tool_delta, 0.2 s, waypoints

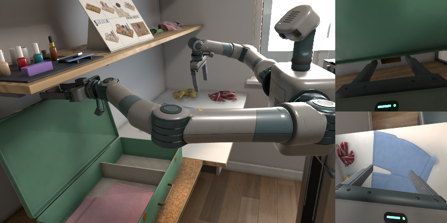R 178 458 1542, 13 97 22, -50 26 -83, 128. L -464 277 965, -95 5 31, -31 0 -95, 101. Base. Camera 738, -2 38 93, 100 7 0

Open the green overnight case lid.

R500500500500500500500 L508503452500501500506
